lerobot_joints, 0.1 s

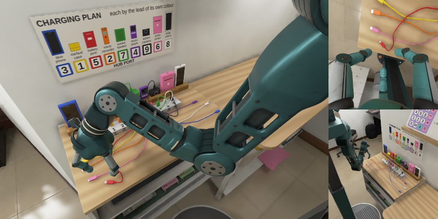R joints -40 7 114 24 -88 148, 340 275 119, 0 0 -100, -20 -98 0, 62, tips 0 -39 153, 34 20 153, -34 19 153. Torso joints 765. Base. Camera 10 283 592, 61 -42 -67, -55 -83 1
{"j1.pos": -40.0, "j2.pos": 7.3, "j3.pos": 113.6, "j4.pos": 23.5, "j5.pos": -87.8, "j6.pos": 147.8, "grip.pos": 42, "thumb_x.pos": 0.0, "thumb_y.pos": -39.3, "thumb_z.pos": 152.6, "index_x.pos": 34.1, "index_y.pos": 19.7, "index_z.pos": 152.9, "middle_x.pos": -33.7, "middle_y.pos": 19.4, "middle_z.pos": 153.0, "t1.pos": 765.0, "forward.pos": 0.0, "left.pos": 0.0, "turn_left.pos": 0.0}

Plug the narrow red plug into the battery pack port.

{"j1.pos": -39.5, "j2.pos": 7.3, "j3.pos": 113.5, "j4.pos": 24.6, "j5.pos": -87.8, "j6.pos": 147.0, "grip.pos": 41, "thumb_x.pos": 0.0, "thumb_y.pos": -36.3, "thumb_z.pos": 152.5, "index_x.pos": 31.3, "index_y.pos": 17.9, "index_z.pos": 152.9, "middle_x.pos": -30.7, "middle_y.pos": 18.0, "middle_z.pos": 153.0, "t1.pos": 765.0, "forward.pos": 0.0, "left.pos": 0.0, "turn_left.pos": 0.0}
